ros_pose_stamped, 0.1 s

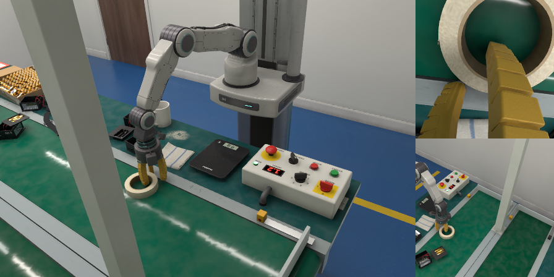R 564 -58 791, 0 0 -100, 42 -91 0, 50. Camera 1176 661 1557, -66 -50 -56, -58 82 -6
pose: {position: {x: 0.5642, y: -0.0576, z: 0.7906}, orientation: {x: -0.977, y: -0.215, z: 0.001, w: 0.000}}
gripper: {position: 0.0497}

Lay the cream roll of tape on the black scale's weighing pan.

pose: {position: {x: 0.5644, y: -0.0536, z: 0.7913}, orientation: {x: -0.977, y: -0.215, z: 0.002, w: 0.000}}
gripper: {position: 0.0098}
